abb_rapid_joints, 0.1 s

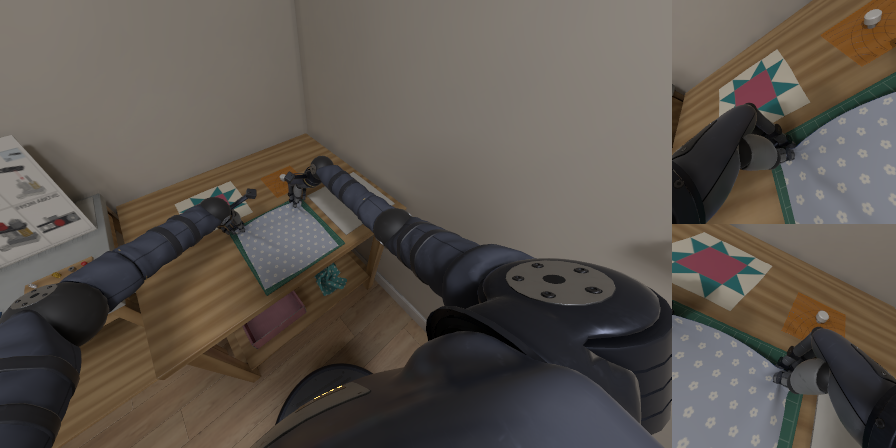R joints 50 15 -28 45 48 -55 -2, 717 -178 792, -9 28 -96, 98 17 -5, 0, tips 16 42 125, 21 54 127, 4 49 126, -12 47 121, -27 49 110. L joints 70 9 -94 53 46 -51 75, 696 28 790, -2 -15 -99, -98 -18 5, 0, tips 15 -41 126, 23 -50 126, 3 -48 126, -12 -47 122, -28 -49 110. Torso joints 698. Base. Camera 118 -36 1404, 55 -30 -78, -47 -88 0
T_ROB_R: MoveAbsJ [49.7,14.6,-28.0,44.7,48.1,-54.8,-1.8], vmax, fine, tool0;
T_ROB_R: g_MoveTo 0.0;
T_ROB_R: Set_thumb [15.9,41.9,125.3];
T_ROB_R: Set_index [21.2,53.9,126.5];
T_ROB_R: Set_middle [4.0,49.2,126.1];
T_ROB_R: Set_ring [-12.4,47.2,121.2];
T_ROB_R: Set_little [-27.4,49.0,109.6];
T_ROB_L: MoveAbsJ [69.9,8.6,-94.2,52.7,46.3,-50.7,75.5], vmax, fine, tool0;
T_ROB_L: g_MoveTo 0.0;
T_ROB_L: Set_thumb [15.0,-41.0,125.7];
T_ROB_L: Set_index [22.9,-50.4,125.8];
T_ROB_L: Set_middle [3.0,-48.2,126.1];
T_ROB_L: Set_ring [-12.5,-47.3,121.8];
T_ROB_L: Set_little [-28.0,-49.0,109.5];
Set_torso [698.1];
Set_base [0.0,0.0,0.0];

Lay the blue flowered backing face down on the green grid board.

T_ROB_R: MoveAbsJ [51.7,13.3,-27.8,40.6,48.6,-53.7,-3.7], vmax, fine, tool0;
T_ROB_R: Set_thumb [16.6,56.6,119.9];
T_ROB_R: Set_index [20.3,44.5,123.2];
T_ROB_R: Set_middle [3.9,44.6,123.8];
T_ROB_R: Set_ring [-12.5,47.6,121.2];
T_ROB_L: MoveAbsJ [69.9,8.5,-94.2,52.5,46.4,-50.6,75.4], vmax, fine, tool0;
T_ROB_L: Set_thumb [16.6,-57.3,120.2];
T_ROB_L: Set_index [20.5,-40.3,121.8];
T_ROB_L: Set_middle [3.9,-43.5,123.7];
T_ROB_L: Set_little [-27.9,-49.0,109.5];
